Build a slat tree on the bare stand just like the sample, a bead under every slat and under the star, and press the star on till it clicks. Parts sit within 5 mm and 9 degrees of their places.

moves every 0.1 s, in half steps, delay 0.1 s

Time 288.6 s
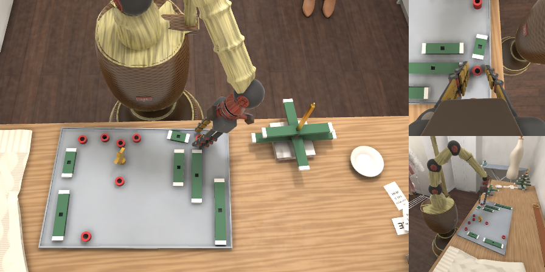C565 R506763372456590498496500600043e487628432

hold
R497496503500500500460
R497496503500500500460
R497496501500500500460
R499496502
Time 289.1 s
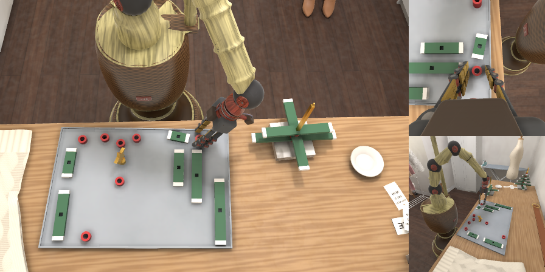C565 R506763373456590498496500600041e487627432

R499498502500500500460
hold
hold
hold
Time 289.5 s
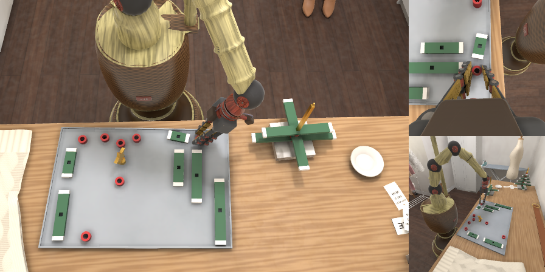C565 R506763373456590498496500600027e487628432

hold
hold
hold
hold
R499474502
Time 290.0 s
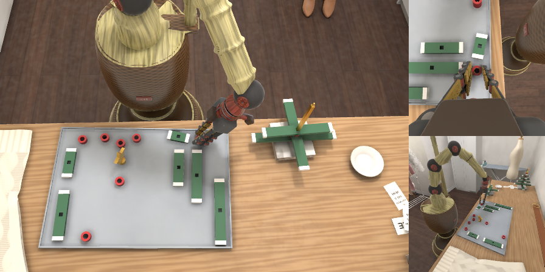C565 R506763373456590498496500600027e487628432

R505448502
R525424502500496500500
R543416506500488500500
R556422503500476500500
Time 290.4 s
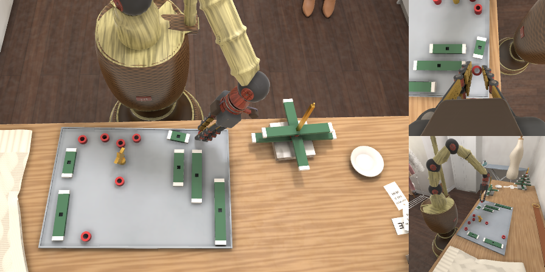C565 R511750373457590496492501600027e485623438

R554436502500468500500
R548448501502462501500
R543452502500462500500
R541454501500462500500
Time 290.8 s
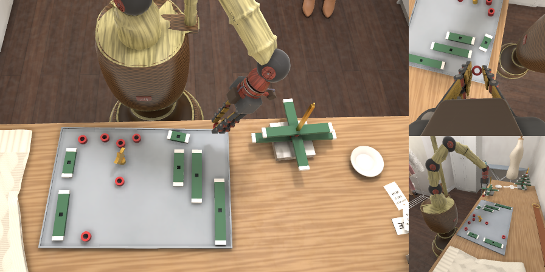C565 R522738373459590485467500594027e485620444

R543456502500462500500
R545458502500462500500
R545456502500462500500
R545456502500462500500
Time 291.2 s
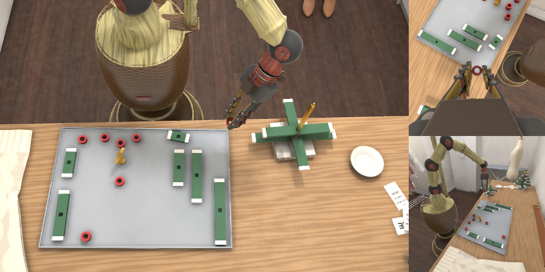C565 R531730373464590475442500582027e484617449

R543456502500462500500
R543458502500462500500
R545458502500462500500
R545458502500462500500
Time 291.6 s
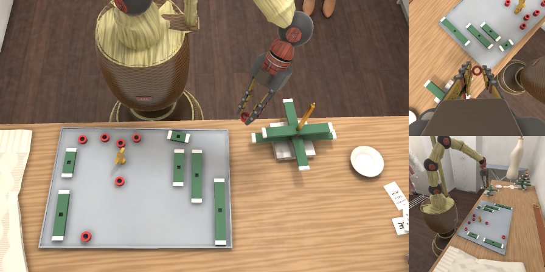C565 R541722373472590466422500563027e483615453

R545458502500462500500
R545458502501462498500
R547458503499462497500
R547458503498462499500
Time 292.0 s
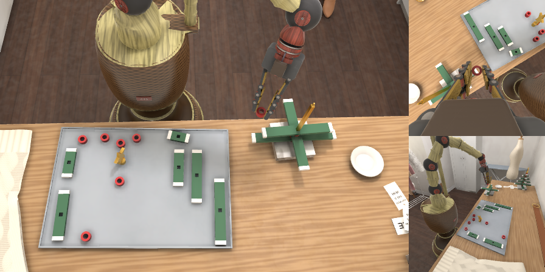C565 R551714373483590460408500539027e481613456

R547460503500462500500
R549462502500462500500
R551464503500460500500
R555462505500460500500
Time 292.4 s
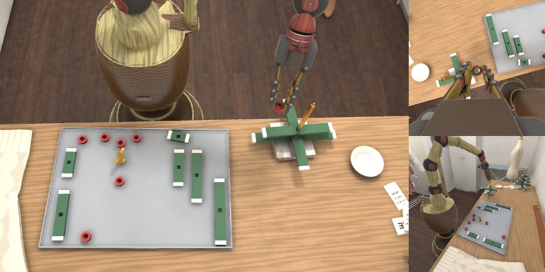C565 R562706373494590456401500512027e481612457

R559460505500464500500
R569460502501472498500
R575464503501480498500
R565476502
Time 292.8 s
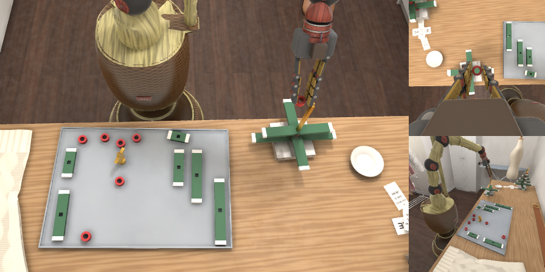C565 R576699373504590457400500491027e486613456

R547486503498496499500
R521492503
hold
R496496505
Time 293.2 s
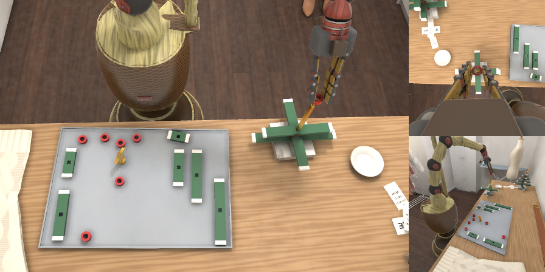C565 R583697373504590456401500489027e489615455

hold
R499498502
hold
hold
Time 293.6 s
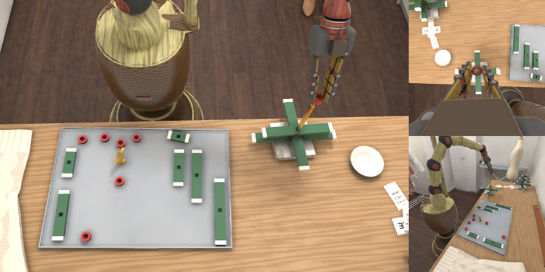C565 R583698373505590456401500489027e490615454

R497496501
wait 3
R497504503
R496512505
R496518505
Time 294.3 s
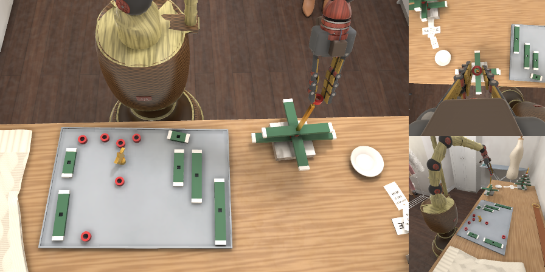C565 R583699373505590456401500489027e490615454

R497516503
R497516501
R497516501
R498516504
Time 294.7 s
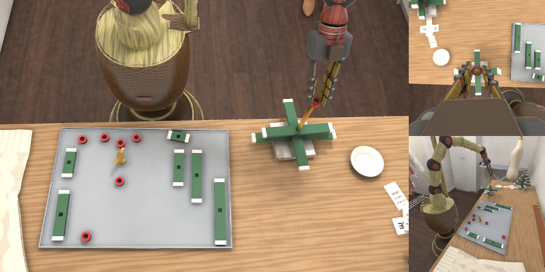C565 R583703373505590456401500489027e490616454

R498514504
R497508503
hold
hold
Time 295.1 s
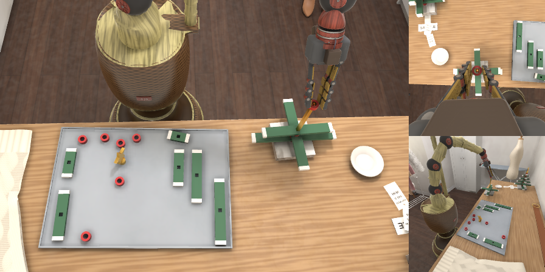C565 R583706373505590456401500489027e491616454

hold
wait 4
R497510503
R497526503
R498544504
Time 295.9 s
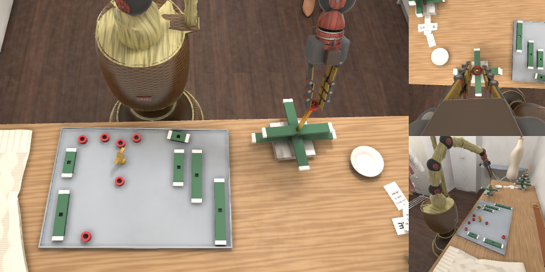C565 R583708374505590456401500489027e491617453

R499554502
R499570502
R497582503
R497586503
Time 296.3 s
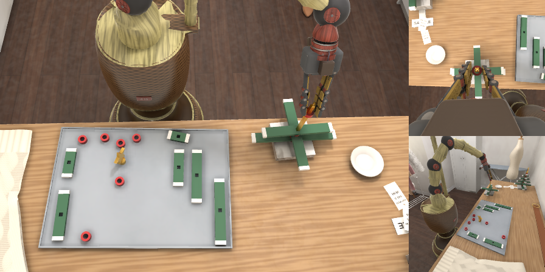C565 R583721374504590457401499489027e495620451

R498580504
R499566502
R499550502
R497532501
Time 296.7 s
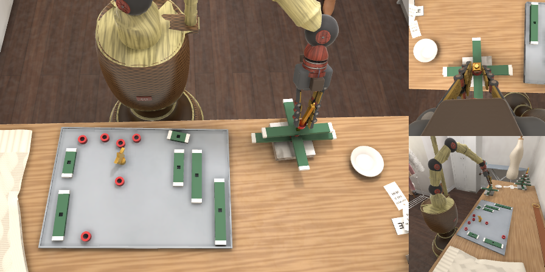C565 R583738373504590456401499489027e500624449

R498522504499498497500
R498510504
hold
hold
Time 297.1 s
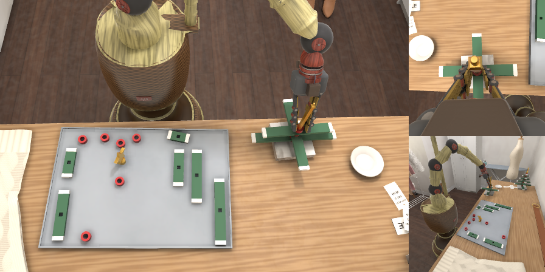C565 R583742374505590456401500489027e500625448

R497500501502500501511
hold
hold
hold
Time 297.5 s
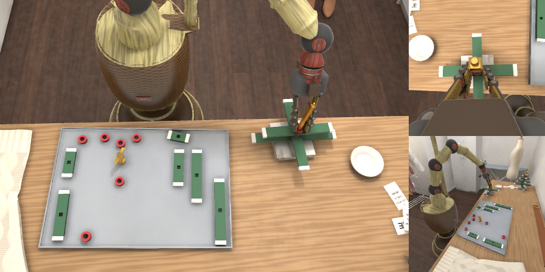C565 R583742374505590456401500489027e501625448

hold
hold
R498488505
R497474512
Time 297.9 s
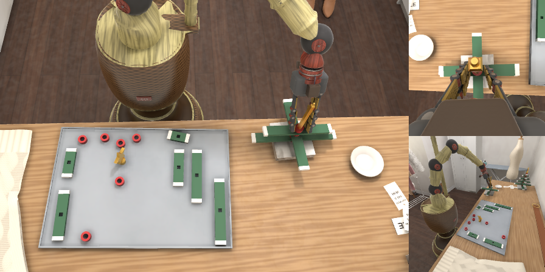C565 R583742374505590457401500489038e500625448

R496462529
R492460551
R488462562
R483466558
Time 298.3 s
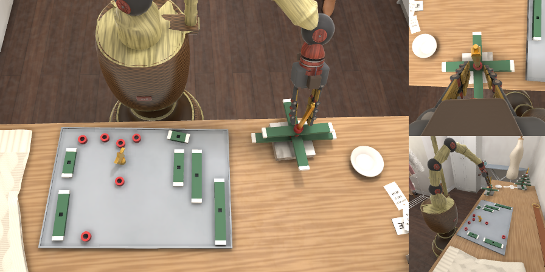C565 R582736381505590456401500489038e496621454

R473472541
R463478514
R448486484
R436494456504502500500
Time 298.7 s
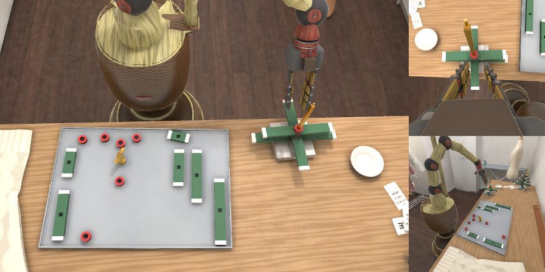C565 R576731387505590456401500488038e489617457

R427500437508502501500
R426502425513502501500
R422504424515502500500
R422502424518504499500
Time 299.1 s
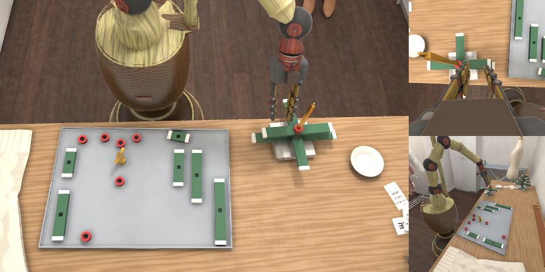C565 R562732373505593463401501490038e483616451

R422502424518504499500
R424502425517504501500
R424504425517502501500
R424502425518502499500
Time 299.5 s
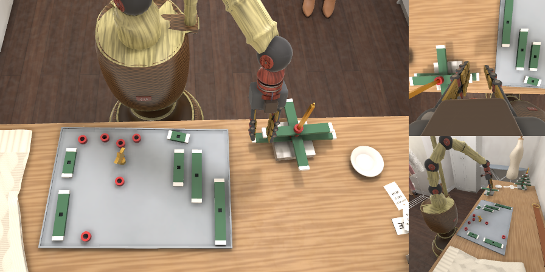C565 R546733357505597476400503492038e480617441

R422504424518504499500
R422504424517504501500
R425506427517504501500
R432508432515504500500
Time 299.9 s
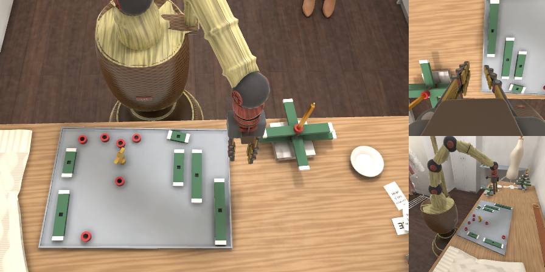C565 R531734340505599489400504495038e477622428

R442518444513504499500
R457536459509502500500
R473552477506502501500
R489564491504500500500
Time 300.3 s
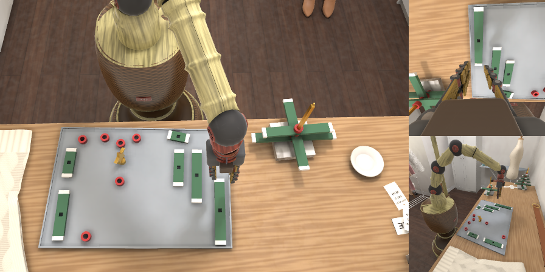C565 R520741329505600499400505497038e476628417

R496564500
R497554503
R497532503
hold
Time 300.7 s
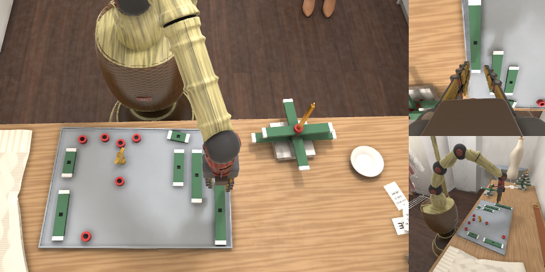C565 R519753329505600501400505497038e478633412

R499498502
hold
hold
R503512499500504500500
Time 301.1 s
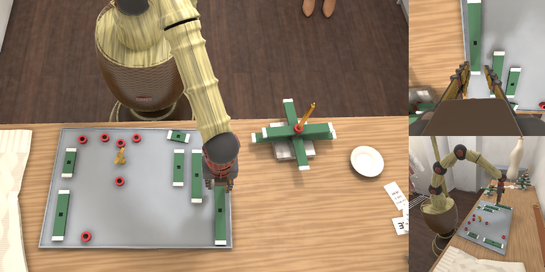C565 R519754328505600500400505497038e478633412

R508528497500506500500
R507536499500506500500
R503532499
R499524502
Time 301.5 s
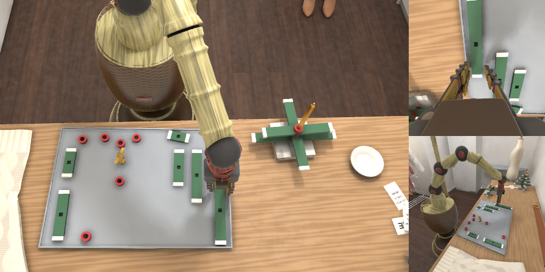C565 R521760328505600500400505501038e480636409

R498516504
R499508502
hold
hold
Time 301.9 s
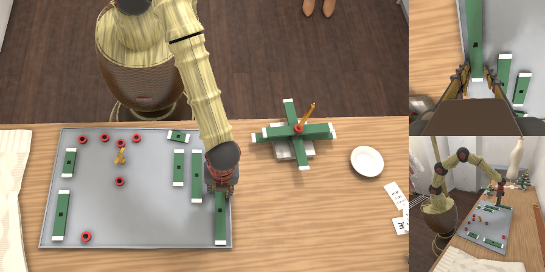C565 R521764328505600500400505501038e480637408

R498496504498500499462
hold
R498494504500500500500
hold
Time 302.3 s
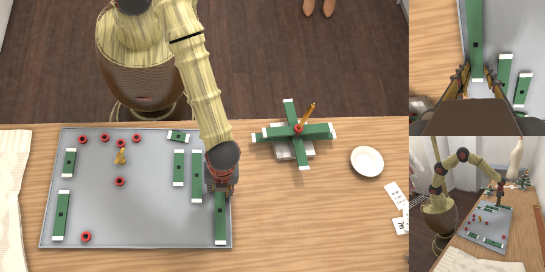C565 R521764328506600499400506501035e480637409

R497496501
hold
hold
hold
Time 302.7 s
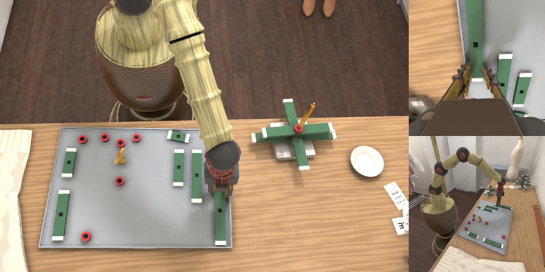C565 R521764328505600500400505501031e480637409

hold
hold
R498472504
R499446506
R509416515
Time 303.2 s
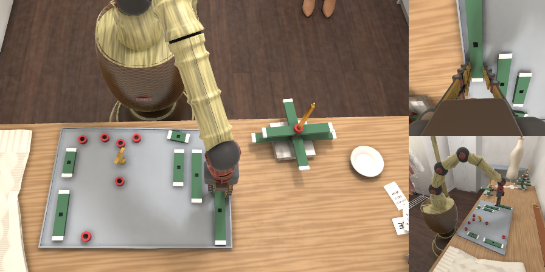C565 R521761328505600500400505501031e479635411

R520406529
R535402540499498502500
R546408549499496502500
R554416555500494500500
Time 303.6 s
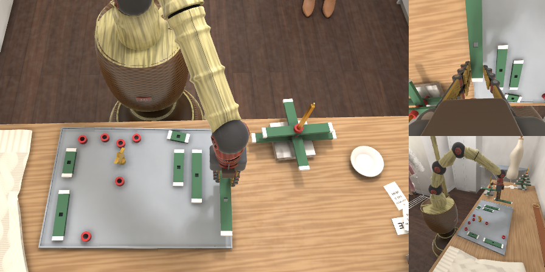C565 R526743334505600499400505500031e479626421

R556422560
R559424564502496501500
R561424564502494501500
R563426565
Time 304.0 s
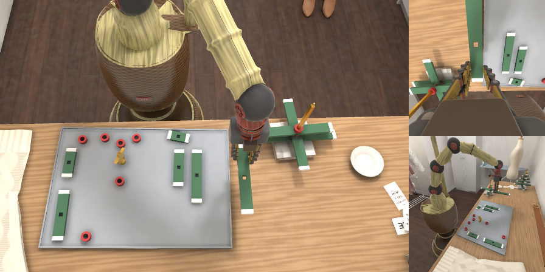C565 R539727346504600499400504497031e481621431

R564430568501496498500
R566432569500494500500
R566436569500494500500
R568442569
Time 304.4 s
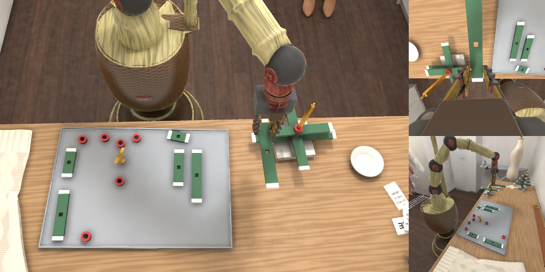C565 R553713360504600499400504493031e483617439

R569446572501496498500
R571452576502494501500
R573458576
R569468572501498498500
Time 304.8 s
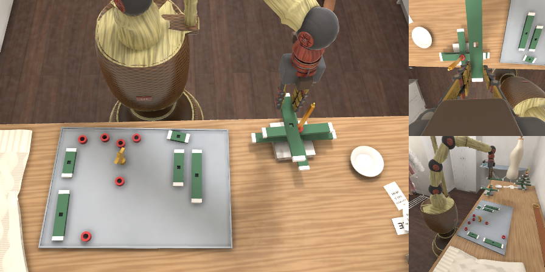C565 R568703375503600499401503490031e488616445

R560480566501498498500
R547486552
R534492537
R515494520
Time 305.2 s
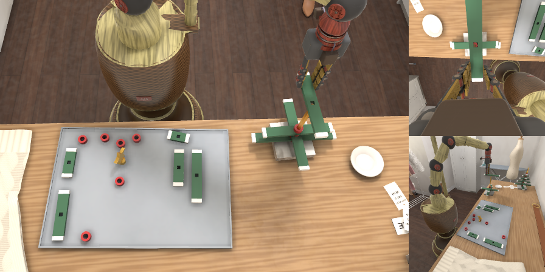C565 R580699387503600499401503489031e492617448

R503496508
hold
hold
R497506501
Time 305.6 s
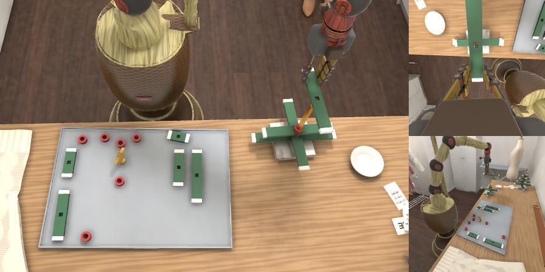C565 R581699388504600500401504489031e492617448

R497516501498500499500
R496522500
R497522501
R497522503
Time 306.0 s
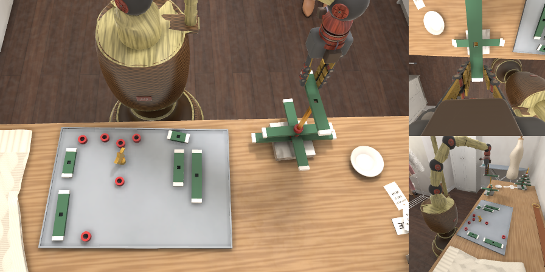C565 R581703388504600499401504489031e492617448

R497520503
R497510501
hold
hold
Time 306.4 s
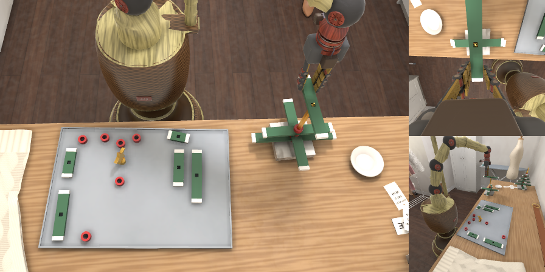C565 R581707388504600499401504489031e493618447

R498508504
R498522504
R499540502
R497550501
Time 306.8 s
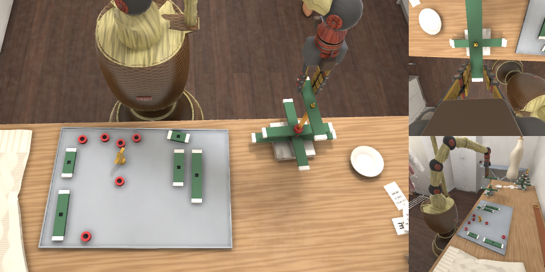C565 R581712388504600499401504489031e493618447

R497564501
R497574501
R497580501
R499574502
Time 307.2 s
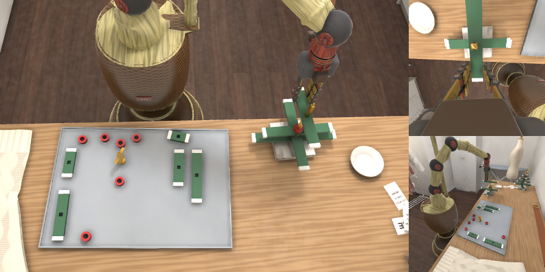C565 R581728388504600499401504489031e497622444

R499558502
R497542501
R497528501
R498520499
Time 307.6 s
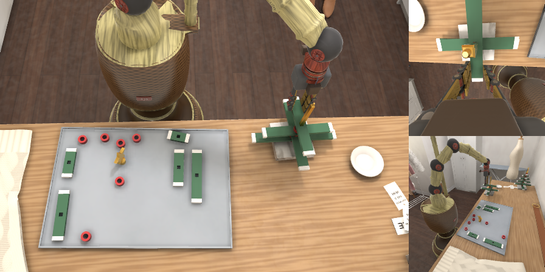C565 R581738388504600499401504489031e499624443

R500510500
hold
hold
R497498501501498498512
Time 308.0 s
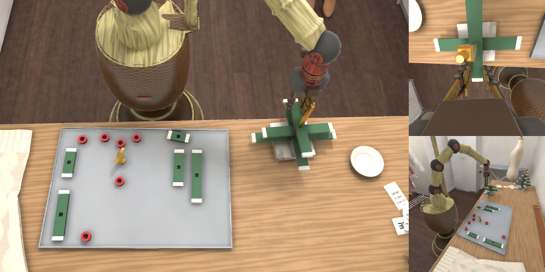C565 R581740388504600499401504489031e500625442

hold
hold
hold
R499496502
